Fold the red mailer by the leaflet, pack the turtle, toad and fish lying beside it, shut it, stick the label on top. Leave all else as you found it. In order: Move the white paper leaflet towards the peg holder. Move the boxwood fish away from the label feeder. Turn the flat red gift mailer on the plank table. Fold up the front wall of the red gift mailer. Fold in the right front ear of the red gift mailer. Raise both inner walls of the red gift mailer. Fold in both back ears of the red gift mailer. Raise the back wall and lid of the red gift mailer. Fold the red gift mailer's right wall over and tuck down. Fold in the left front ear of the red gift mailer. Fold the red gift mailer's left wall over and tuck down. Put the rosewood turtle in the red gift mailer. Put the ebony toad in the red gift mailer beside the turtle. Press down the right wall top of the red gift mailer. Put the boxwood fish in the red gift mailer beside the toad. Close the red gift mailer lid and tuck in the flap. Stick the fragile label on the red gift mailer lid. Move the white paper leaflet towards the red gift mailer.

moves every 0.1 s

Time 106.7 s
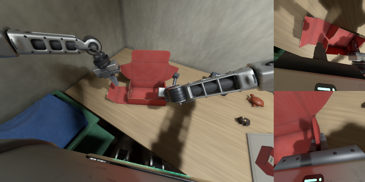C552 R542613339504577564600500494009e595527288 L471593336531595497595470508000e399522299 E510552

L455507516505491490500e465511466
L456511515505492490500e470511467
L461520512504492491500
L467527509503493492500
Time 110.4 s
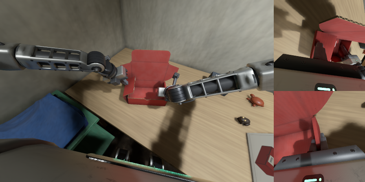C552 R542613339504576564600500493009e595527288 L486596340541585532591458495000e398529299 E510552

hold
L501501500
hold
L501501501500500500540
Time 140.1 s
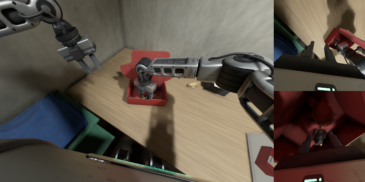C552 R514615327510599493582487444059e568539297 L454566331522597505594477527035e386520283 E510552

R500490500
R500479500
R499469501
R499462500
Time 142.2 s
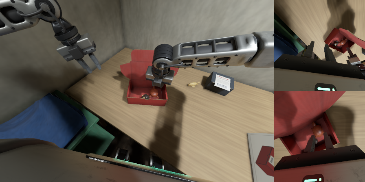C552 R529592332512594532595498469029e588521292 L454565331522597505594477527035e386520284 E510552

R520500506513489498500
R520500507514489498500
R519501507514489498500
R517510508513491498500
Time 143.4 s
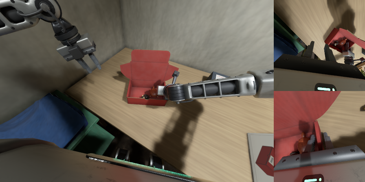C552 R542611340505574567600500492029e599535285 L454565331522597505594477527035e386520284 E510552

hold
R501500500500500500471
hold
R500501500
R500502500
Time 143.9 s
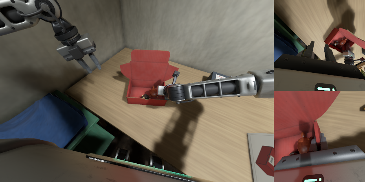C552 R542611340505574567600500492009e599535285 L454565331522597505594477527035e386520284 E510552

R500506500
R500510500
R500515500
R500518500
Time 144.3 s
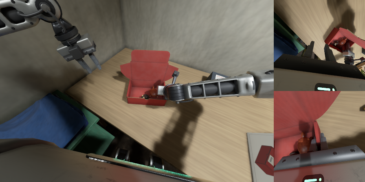C552 R542611341505574567600499493009e599535286 L454565331522597505594477527035e386520284 E510552

R500519500
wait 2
R500521500500500500509
R501522499
R501523499
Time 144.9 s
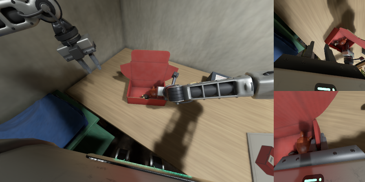C552 R542612340505575566600500493010e599536286 L454565331522597505594477527035e386520284 E510552

R501517501
hold
R501518501
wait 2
R501517501502500500500
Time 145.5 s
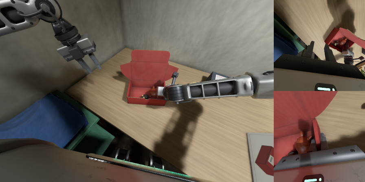C552 R542613340505576565600500493009e599536286 L454565331522597505594477527035e386520284 E510552

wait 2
R501508501502500500520
R501501501
R501497502
R501493502
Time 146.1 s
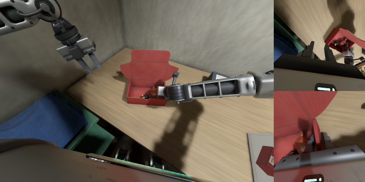C552 R542612339505576565600500493029e599535285 L454565331522597505594477527035e386520284 E510552

R499481499501500500500
R499469496497500500500
R501460494493500500500
R503456493490500501500e508461493
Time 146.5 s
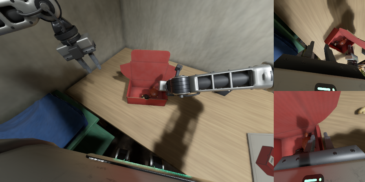C552 R542600338505579562600500493029e602527284 L454565331522597505594477527035e386520284 E510552

R505462494489500501500
R505473496489500501500
R504487498493500501500
hold
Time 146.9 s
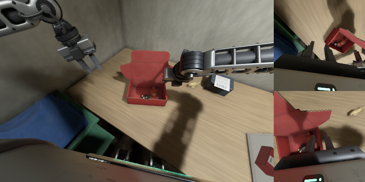C552 R544588336504587550600500493029e604516281 L454566331522597505594478527035e386520283 E510552

hold
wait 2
R500500500
R502500500500500500530
R514499500500502500500
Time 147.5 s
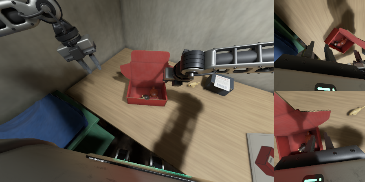C552 R544588336504587550600500493035e604516281 L454566331522597505594477527035e386520284 E510552

R530498500499504500500
R543499500498507501500
R550501500498511502500
R550503501498515503500
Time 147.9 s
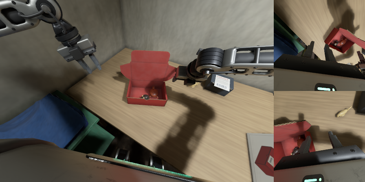C552 R561588336507588547598501482059e614517272 L454566331522597505594477527035e386520283 E510552

R547504503497517503500
R541506504496517502500
R536506505497518502500
R530506506497518503500e501499498
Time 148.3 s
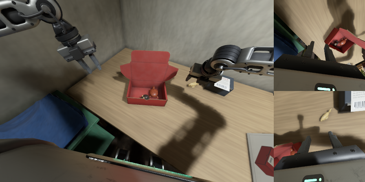C552 R580590338515590540590504457059e618519266 L454566331522597505594477527035e386520283 E510552

R526506507497518503500e497500504
R522505508497518503500
R518506509496518503500
R515505510496517502500
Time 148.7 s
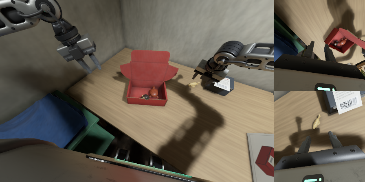C552 R590592342520593530575505434059e617519268 L454566331522597505594477527035e386520284 E510552

R513505510497517502500
R510505511497518503500
R508504512497518503500
R506504513497517503500
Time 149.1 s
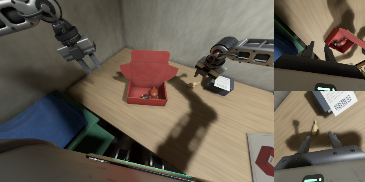C552 R594594347523595519554504416059e612521274 L454566331522597505594478527035e386520284 E510552

R504504514497517503500
R502504513497518502500
R501503513497517502500
R500503511498514502500
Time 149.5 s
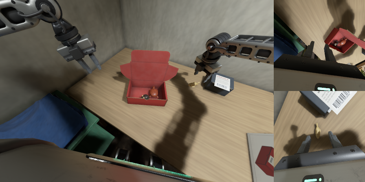C552 R595596352523597508530501405059e604524282 L454566331522597505594478527035e386520284 E510552

R500502509498510502500
R500501505499506501500
hold
R500500500
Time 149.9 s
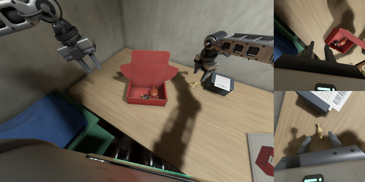C552 R595596355522598504520499402059e600526285 L454566331522597505594477527035e386520284 E510552

hold
hold
R501514500500501500500
R501528500500502500500
R502535499500502500500
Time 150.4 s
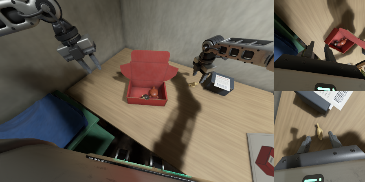C552 R596602355522597504519499402059e600529285 L454566331522597505594477527035e386520284 E510552

R502534500
R502530500500501500500
R501523500
R501513500
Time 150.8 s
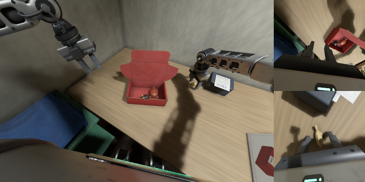C552 R596615355522598503517499402059e597536287 L454566331522597505594477527035e386520283 E510552

hold
hold
hold
R500499500500500500460
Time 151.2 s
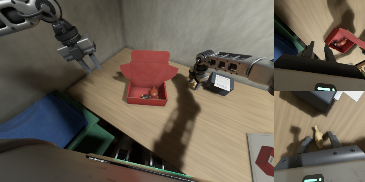C552 R596616355522597503517499402058e597537287 L454566331522597505594477527035e386520284 E510552

R500499500500500500460
R500500500500500500460
R500500500500500500478
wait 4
R500486500
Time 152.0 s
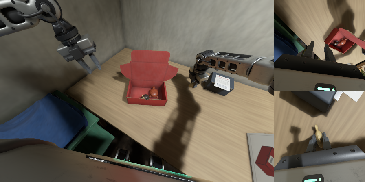C552 R596616355522597503517499402021e597537287 L454566331522597505594477527035e386520284 E510552

R499470499
R497459494501497500500
R495457485500493500500e521469485 Le500500500
R491464474499488500500
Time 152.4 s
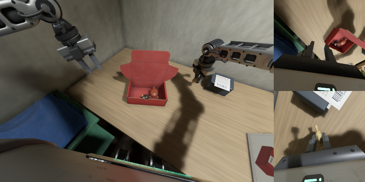C552 R595600352522597505523500403020e603526282 L454566331522597505594477527035e386520283 E510552

R486474466499484500500
R482480462500482500500
R479482463500482501500
R475484465499482501500
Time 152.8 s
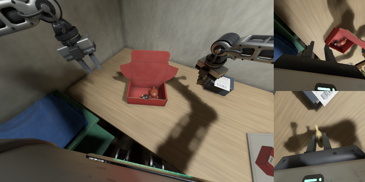C552 R588590336520597511547501412020e614518271 L454566331522597505594477527035e386520284 E510552

R470486467499482500500
R465489469499482500500
R460492472499482500500
R455495477499482500500e492492509
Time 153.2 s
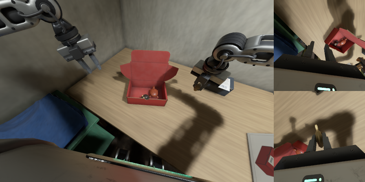C552 R574585322516597516569500427020e617516267 L454566331522597505594477527035e386520284 E510552

R451498481500483500500e485492517
R449500487500485500500
R448502492499486501500
R447504498499487501500
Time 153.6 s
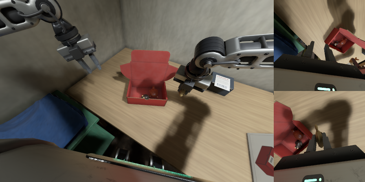C552 R552585316513597519584500446020e608513276 L454566331522597505594478527035e386520284 E510552

R447506503500489500500
R448506510500490500500
R450507515500491501500e457504527
R453507520500493501500e457504523
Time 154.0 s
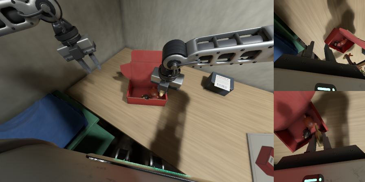C552 R529587319510598520591499459020e591515289 L454566331522597505594478527035e386520284 E510552

R455507525501495500500
R458506531501496500500
R463507534501496501500
R470515532
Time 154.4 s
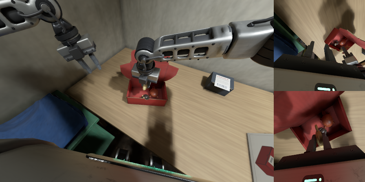C552 R510591332508598521594499466020e572519297 L454566331522597505594478527035e386520284 E510552

R478523526500499500500
R488528516500499500500
R497530506
R501530501
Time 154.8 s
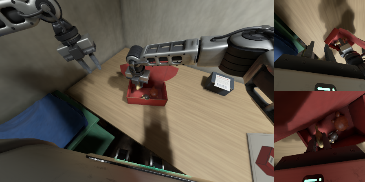C552 R504602339508598520594500467020e562527298 L454566331522597505594478527035e386520284 E510552

R501528500
R501527501
R501524501
R501515500
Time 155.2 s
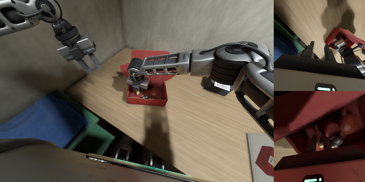C552 R504613339508598521594500467020e560534298 L454566331522597505594477527035e386520284 E510552

hold
hold
hold
R500500500500500500514
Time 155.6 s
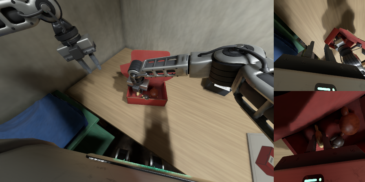C552 R504615339507598521594500467020e560535298 L454566331522597505594477527035e386520284 E510552

hold
hold
hold
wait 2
R500494500
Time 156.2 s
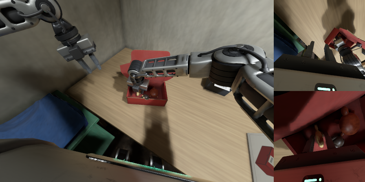C552 R504615339507598521594500467034e560535298 L454566331522597505594477527035e386520284 E510552

R500485500
R500474500
R500465499
R500461499
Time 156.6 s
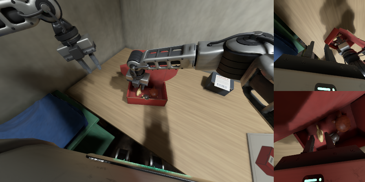C552 R504602339507598521594500467034e562529298 L454566331522597505594477527035e386520284 E510552

R500461499
R500471500
R500487500
hold
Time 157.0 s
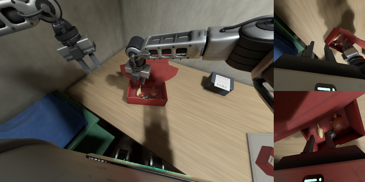C552 R504592339507598521594500467034e564522298 L454566331522597505594477527035e386520284 E510552

R500500500
hold
R501497499500503500520 L501500501499498499530
R503491496500507501500 L502502502496494497500
R506485492499511502500 L504503503493491495500
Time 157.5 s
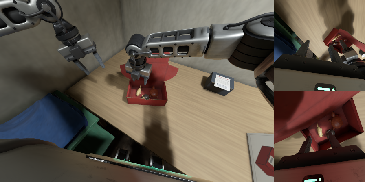C552 R505590337508598520592501460054e565521298 L455566331525597503591476534065e386520284 E510552

R508481490498514502500 L505504503491488494500
R509479490498516502500 L505504504491487493500
R508479489498516502500 L505504504490487493500
R508478489498516503500 L506504504490486493500
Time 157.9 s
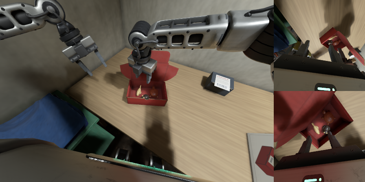C552 R509581333509598515580502440054e569516297 L457568333535593494580473554065e387522285 E510552

R508478490498517503500 L506504504490486493500
R508478491499517502500 L506503505491486493500
R507478492498516502500 L506503505491487493500
R507478494498516503500 L505503505490487492500
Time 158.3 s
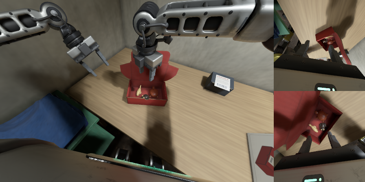C552 R512571329508599511562503422054e573511295 L460569335547588490564475573065e387524286 E510552

R506478495498517503500 L505504505490486492500
R506478496498517502500 L505503505490486493500
R505478498498516502500 L506503505490487493500
R505479500498516503500 L506503506491487493500
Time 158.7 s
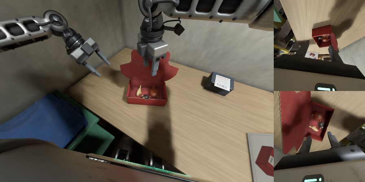C552 R514561328506600506541503409054e576507293 L462571337559580488544481588065e387526286 E510552

R505479501498517503500 L505504506491486493500
R506479504499517502500e501489496 L505503506490486493500
R506479508499516502500e499488496 L506503506490486493500e499501499
R506479514498516503500 L506503507490486492500
